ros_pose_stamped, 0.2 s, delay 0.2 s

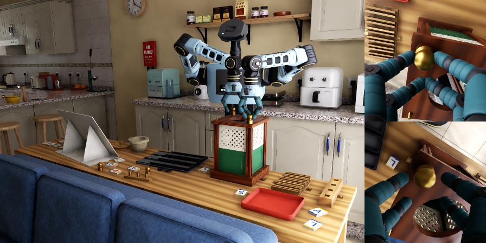R 363 62 301, -1 0 -100, -28 96 0, 39, tips 19 -28 131, 19 27 131, -19 27 131, -19 -27 131. L 518 175 301, 0 0 -100, -4 -100 0, 19, tips 18 17 130, 19 -18 130, -19 -5 126, -19 5 126. Base. Camera 1861 416 556, -90 -38 -20, -38 92 -2
right_pose: {position: {x: 0.3632, y: 0.0625, z: 0.3005}, orientation: {x: 0.144, y: -0.990, z: 0.001, w: 0.003}}
right_gripper: {position: 0.0388}
right_thumb: {thumb_x: 0.0188, thumb_y: -0.0278, thumb_z: 0.1313}
right_index: {index_x: 0.0186, index_y: 0.0273, index_z: 0.1306}
right_middle: {middle_x: -0.0186, middle_y: 0.0272, middle_z: 0.1309}
right_ring: {ring_x: -0.0186, ring_y: -0.0272, ring_z: 0.1309}
left_pose: {position: {x: 0.5183, y: 0.1749, z: 0.3014}, orientation: {x: 1.000, y: -0.022, z: -0.002, w: 0.002}}
left_gripper: {position: 0.0189}
left_thumb: {thumb_x: 0.0183, thumb_y: 0.0167, thumb_z: 0.1296}
left_index: {index_x: 0.0186, index_y: -0.0184, index_z: 0.1302}
left_middle: {middle_x: -0.0186, middle_y: -0.0046, middle_z: 0.1260}
left_ring: {ring_x: -0.0186, ring_y: 0.0055, ring_z: 0.1261}
base: {forward: 0.0000, left: 0.0000, turn_left: 0.000}

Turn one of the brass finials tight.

right_pose: {position: {x: 0.3610, y: 0.0672, z: 0.3016}, orientation: {x: 0.278, y: -0.961, z: 0.004, w: 0.000}}
right_gripper: {position: 0.0386}
right_thumb: {thumb_x: 0.0188, thumb_y: -0.0277, thumb_z: 0.1313}
right_index: {index_x: 0.0186, index_y: 0.0274, index_z: 0.1305}
right_middle: {middle_x: -0.0186, middle_y: 0.0273, middle_z: 0.1310}
right_ring: {ring_x: -0.0186, ring_y: -0.0273, ring_z: 0.1310}
left_pose: {position: {x: 0.5212, y: 0.1836, z: 0.3020}, orientation: {x: 0.961, y: -0.275, z: 0.001, w: 0.003}}
left_gripper: {position: 0.0041}
left_thumb: {thumb_x: 0.0188, thumb_y: -0.0073, thumb_z: 0.1176}
left_index: {index_x: 0.0186, index_y: 0.0206, index_z: 0.1061}
left_middle: {middle_x: -0.0186, middle_y: 0.0194, middle_z: 0.1089}
left_ring: {ring_x: -0.0186, ring_y: -0.0186, ring_z: 0.1091}
base: {forward: 0.0002, left: -0.0001, turn_left: 0.000}
